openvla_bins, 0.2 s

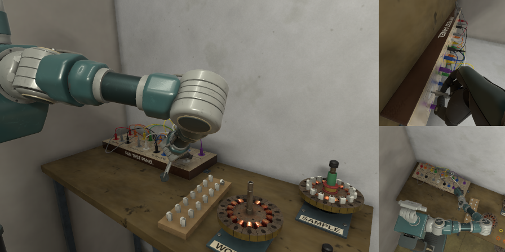R -9 117 950, 61 29 74, -71 -20 67, 2, tips 18 34 106, 18 57 108, 7 45 63, -11 43 56, -22 42 51. Base. Camera 439, -3 -96 -28

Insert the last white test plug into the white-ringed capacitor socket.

128 130 129 128 128 128 0 128 128 128 128 128 128 128 128 128 128 128 128 128 128 128 128 128 128
